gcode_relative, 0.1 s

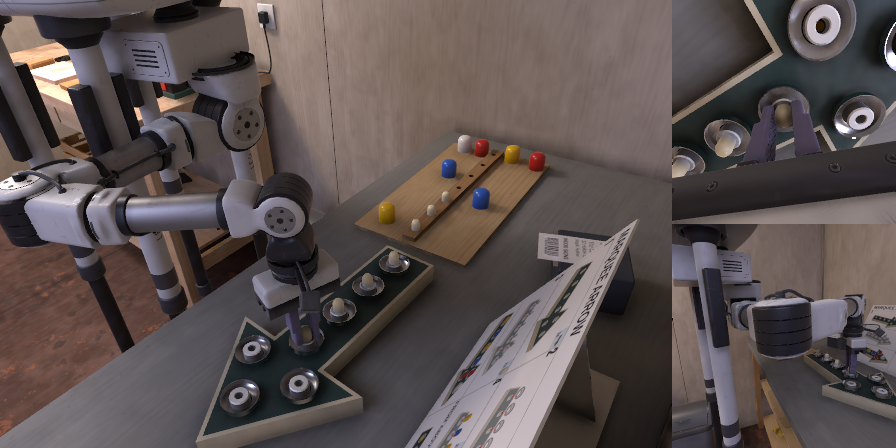R 524 -247 63, 1 -1 -100, -53 -85 0, 17. Base. Camera 831 -654 597, -42 72 -56, 89 46 -7

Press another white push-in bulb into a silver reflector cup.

G91 G1 X0.0 Y0.0 Z0.0 A0.0 B0.0 C0.0 S30.0
